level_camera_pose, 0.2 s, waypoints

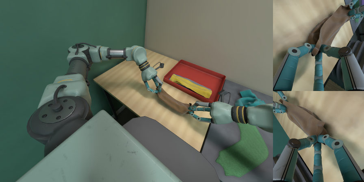R 282 421 219, -51 72 47, 52 70 -49, 1, tips 0 -10 146, 6 0 147, -9 3 148. L 128 419 350, 52 72 -46, 54 -70 -48, 4, tips 0 11 144, 9 -4 143, -8 -4 143. Base. Camera 480, 0 77 64, 100 0 0
R571605305449572547552570451001t500500500i500500500m500500500 L532605337552572454554430452004t500500500i500500500m500500500 B500500500

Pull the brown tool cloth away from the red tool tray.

R571605305449572548552570451025t500521487i472487477m530486477 L532604337552572454554430452003t500486491i480511486m519510487
